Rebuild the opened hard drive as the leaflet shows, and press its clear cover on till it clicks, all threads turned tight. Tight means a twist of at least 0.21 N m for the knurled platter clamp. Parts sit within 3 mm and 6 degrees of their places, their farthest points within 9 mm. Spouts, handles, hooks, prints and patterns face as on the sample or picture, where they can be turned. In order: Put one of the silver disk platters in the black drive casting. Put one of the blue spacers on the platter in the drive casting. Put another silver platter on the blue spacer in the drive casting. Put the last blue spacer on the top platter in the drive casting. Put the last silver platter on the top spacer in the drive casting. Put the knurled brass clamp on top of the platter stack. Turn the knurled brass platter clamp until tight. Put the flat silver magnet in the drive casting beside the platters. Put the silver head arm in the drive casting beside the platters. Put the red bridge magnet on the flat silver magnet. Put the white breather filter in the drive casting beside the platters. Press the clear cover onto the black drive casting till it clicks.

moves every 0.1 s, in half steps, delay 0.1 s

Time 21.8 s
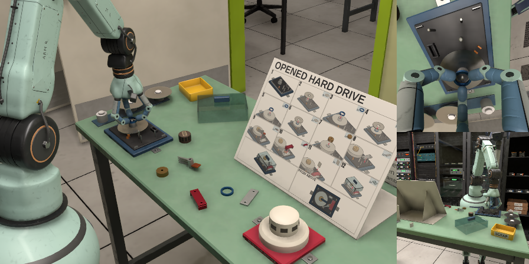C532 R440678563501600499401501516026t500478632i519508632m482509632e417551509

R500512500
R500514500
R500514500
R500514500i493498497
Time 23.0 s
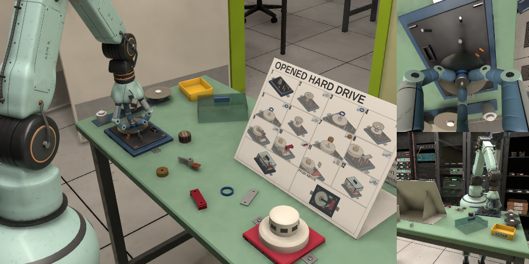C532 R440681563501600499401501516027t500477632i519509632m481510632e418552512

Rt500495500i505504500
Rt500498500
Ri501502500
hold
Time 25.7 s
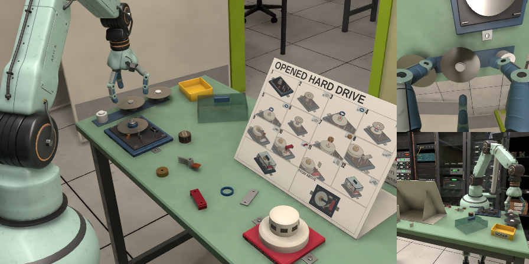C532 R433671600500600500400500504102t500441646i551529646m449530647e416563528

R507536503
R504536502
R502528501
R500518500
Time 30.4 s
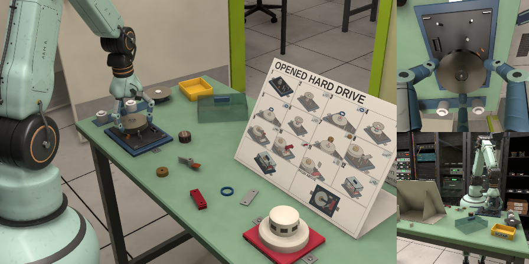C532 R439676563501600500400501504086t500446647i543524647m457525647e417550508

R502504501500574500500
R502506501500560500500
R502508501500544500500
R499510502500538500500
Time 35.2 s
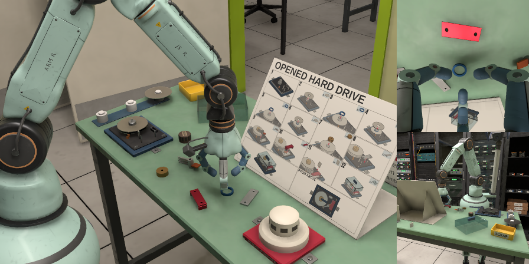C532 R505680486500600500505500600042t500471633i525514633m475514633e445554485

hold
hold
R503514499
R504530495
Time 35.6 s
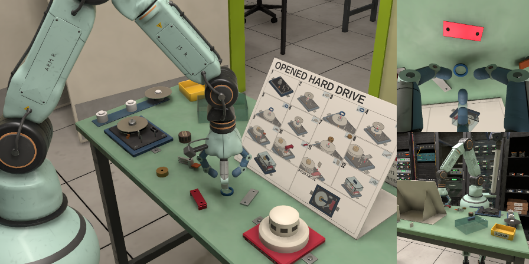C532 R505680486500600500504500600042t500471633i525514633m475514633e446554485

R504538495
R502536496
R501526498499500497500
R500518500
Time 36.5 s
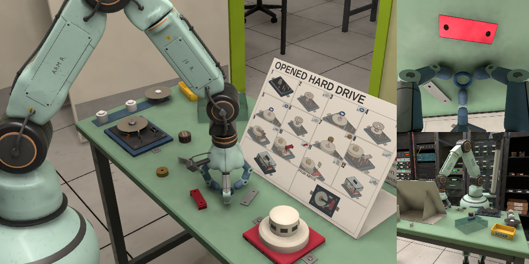C532 R506689485500600500504500600041t500471632i525514632m475514632e452559486

Rt500505500
Rt500503500i496498500m504498500
Rm504498501
Rt500502501i496498501
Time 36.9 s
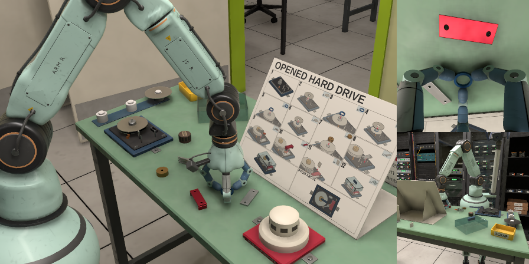C532 R506689485500600500504500600032t500477632i521512632m479512632e452559486

Rt500503501i496498501m504498501
Rt500499500i499499500m501499500
Rt500501498i497498497m504498497
Ri496498497m504497497
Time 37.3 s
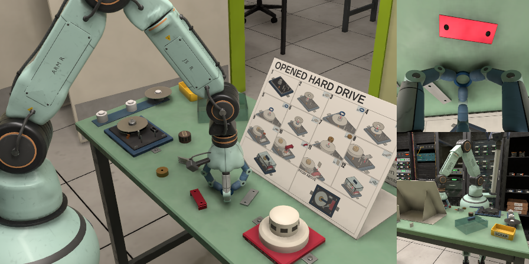C532 R506689485501600500504500600027t500478633i519511633m481511633e452558486

Rt500502498m504498497
R500494500i497499498m503498498
R500486500
R500476500t500503500i496498499m504498499
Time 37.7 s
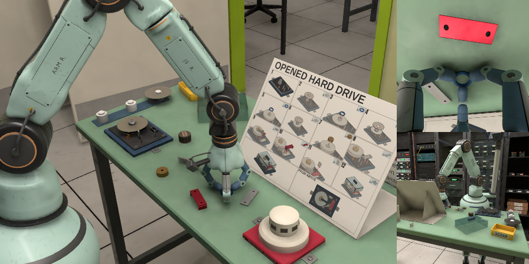C532 R506689485500600500504500600026t500478631i518510631m483510631e452558486

R500472500t500504499i496497498m504497498
R500480500i495497498m505497498
Rt500505498i494496497m506496497
Rt500505497
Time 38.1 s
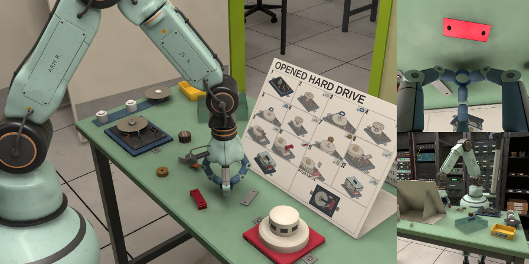C532 R506684485501600500504500600026t500478632i518510632m483510632e449556485

hold
R498500504i494496496m506496496
R485494518500506500500
R468486536500514500500
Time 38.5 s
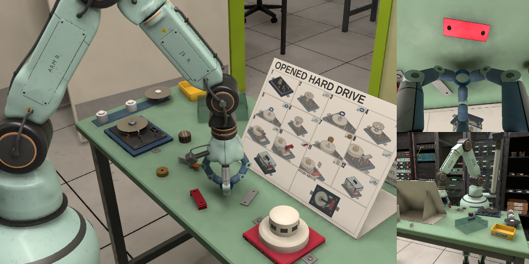C532 R506684485500600500504500600026t500478632i518510632m483510632e449556485

R449476558500522500500
R437470575500528500500
R431468583500530500500
R431470583501530503500
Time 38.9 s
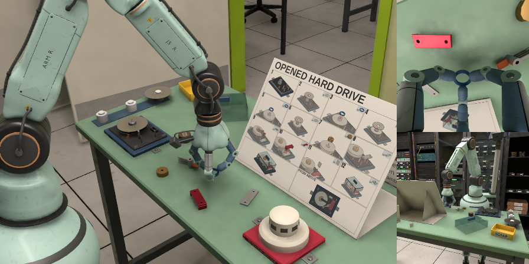C532 R496679496501600499519500598026t500478632i518510632m483510632e439551489

R430472580501530503500
R429474582501530503500
R429482584502530501500
R428490586499530502500
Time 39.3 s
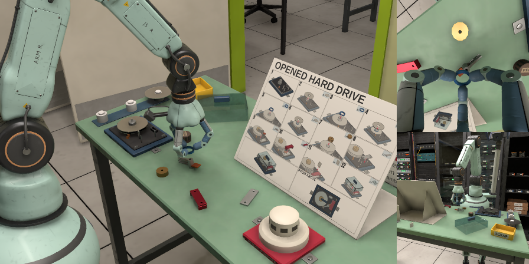C532 R481673514500600499541501591026t500478632i518510632m483510632e427547492

R428496586499530502500
R429500588502530501500
R428500586502530501500
R428500586501530503500
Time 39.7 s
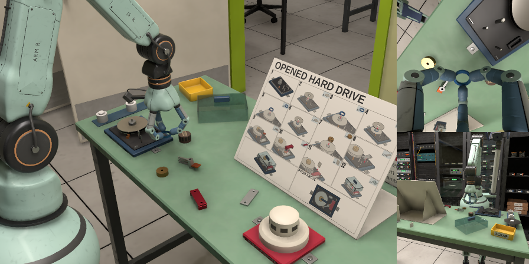C532 R466672533501600498560501580026t500478632i518510632m483510632e421546495

R427500588501530503500
R428502586501530503500
R430506585502524501500
R436512576502516501500
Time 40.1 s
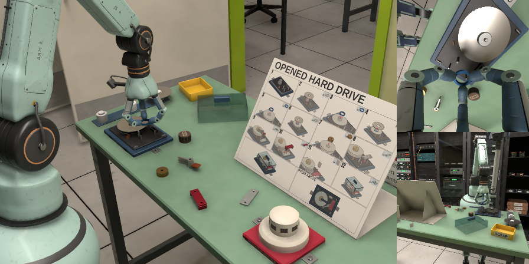C532 R450672551500600498577502564026t500478632i518510632m483510632e418547501

R456522553
R479528526
R494520508
hold
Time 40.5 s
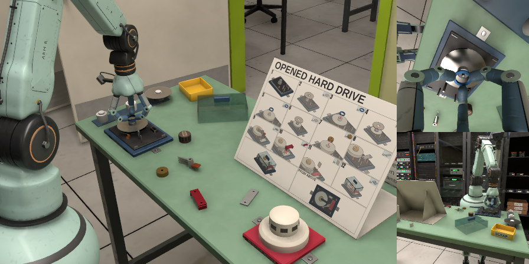C532 R440676562500600498581501559025t500478632i518510632m483510632e417550509

hold
hold
R502500501
R502502501i495495496m505495496
R500506500
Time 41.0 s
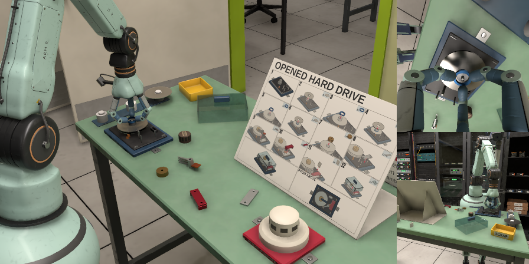C532 R440677563499600499581501559025t500478632i518510632m483510632e418551509

R500510500
R500512500
R500512500
R500508500
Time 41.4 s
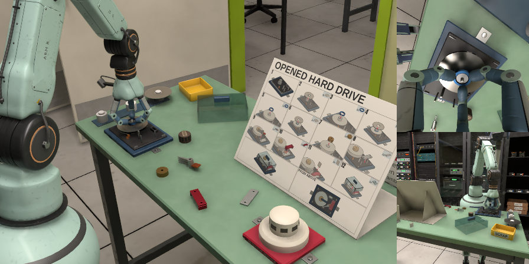C532 R440679563499600499581501559026t500478632i518509632m483509632e418551510

R500504500
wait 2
Rt500503498i497498498m503498498
Rt500500501i499500500m501500500
Rt500498500i502501500m498501500
Rt500495500i504502500m496502500
Rt500493500i506504500m493504500
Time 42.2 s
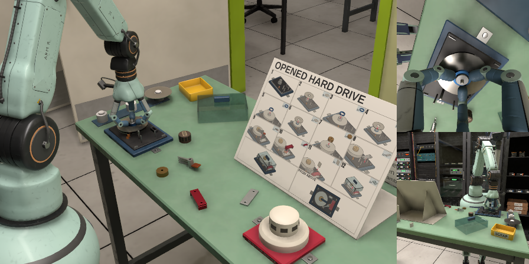C532 R440680563499600499581501559026t500477633i518510632m483509632e419552511

Rt500496500
Ri503503501
hold
hold
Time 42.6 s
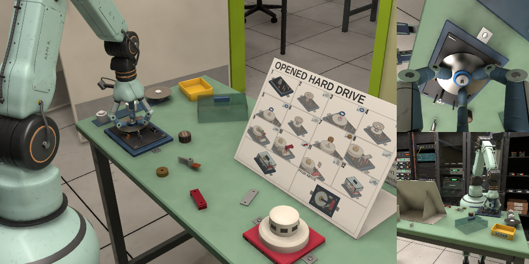C532 R440680563499600499581501559040t500472633i524514632m476513632e419552511

Rm500501500
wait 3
R500490500t500494504i510506509m490506510
R500480500t500486512i519511514m481511514
R500472500t500470513i525515512m475515512
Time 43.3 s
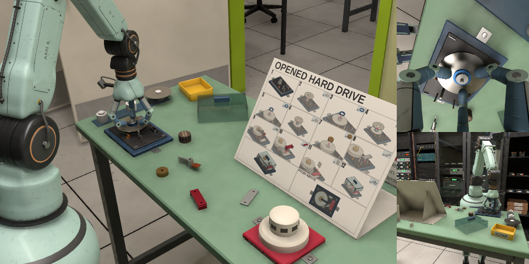C532 R440678563499600499581501559049t500469635i529517638m471517638e418552510

R500470504500502500500i519511506m481511506
R505476522500506500500
R512486545500510500500
R520488575500518500500
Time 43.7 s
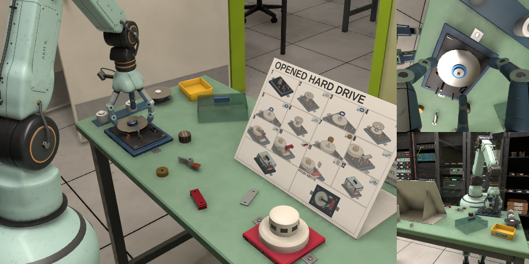C532 R441673566499600499583501556101t500441647i550529647m450529647e417550508

R525488595500524500500
R528488603500524500500
R528490603501524498500
R527494605501526498500
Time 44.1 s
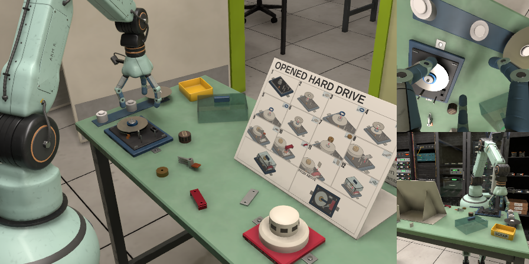C532 R447670586499600499591501542102t500441646i551530647m449530647e420557519

R527496605503526499500
R526498602503522499500
R526500593503518499500
R518506567503510499500
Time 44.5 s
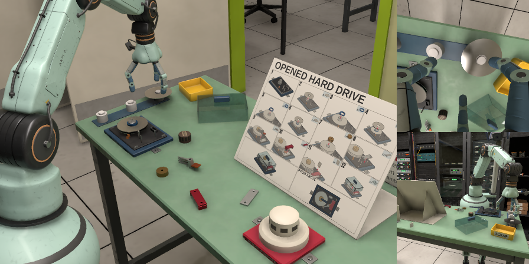C532 R452669608500600499597501525102t500441646i551530647m449530647e424570533

R510510540503504499500
R505506518
R502502505
hold
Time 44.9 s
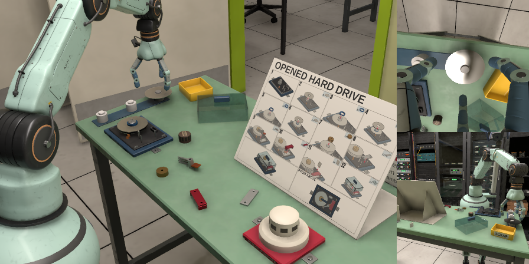C532 R454671616500600500598500521102t500441646i551530647m449530647e426579539

hold
R504514500
R509528500
R509538500
R506538501
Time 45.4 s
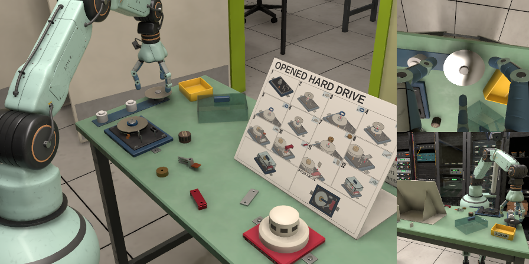C532 R455673616500600500598500522102t500441646i551530647m449530647e427580540

R502526501
R500516500
R500508500
hold
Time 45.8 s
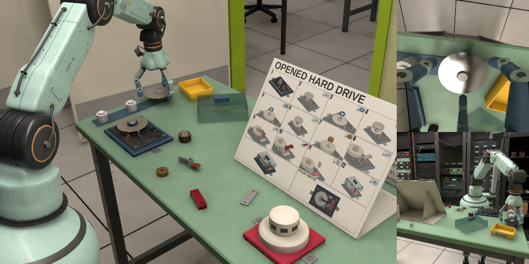C532 R456679616500600500598500522102t500441646i551530647m449530647e427583541

hold
hold
Rt500508500i491494500m509494500
hold
Rt500506500
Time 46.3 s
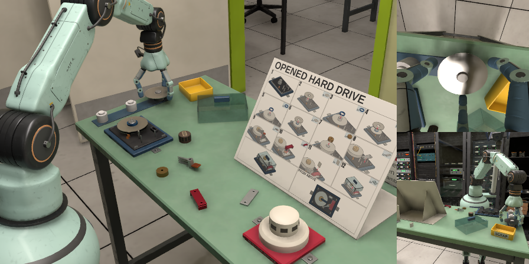C532 R456680616500600500598500522094t500444647i548527647m453527647e428583541

Rt500501500
Rt500499500
Ri496498499m504498499
Rt500502500i494498499m506498499
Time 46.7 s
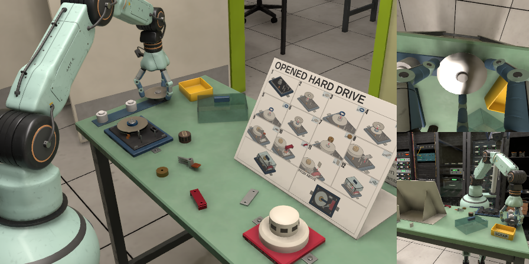C532 R456680616500600500598500522088t500446647i544525647m456525647e428583541

Rt500504500
Ri496498500m504498500
hold
Rt500504500i494496500m504497500
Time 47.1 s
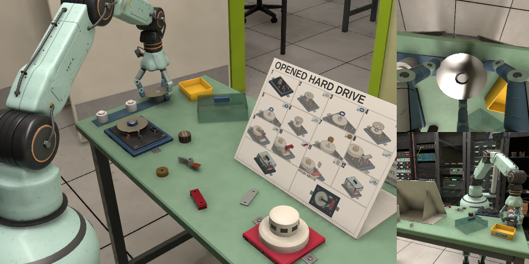C532 R456680616500600500598500522083t500447647i542525646m460523646e428583541

Rt500502500i497498500m502499500
Rt500499500i501500500m499501500
Rt500497500i503501500m496503500
Rt500495500i504502500m494504500
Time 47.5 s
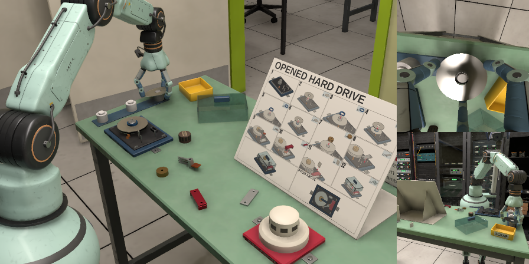C532 R456680616500600500598500522083t500447647i542525647m461523646e428583541

Rt500494500i507504500m491505500
Rt500498500
Ri504502500m495503500
hold
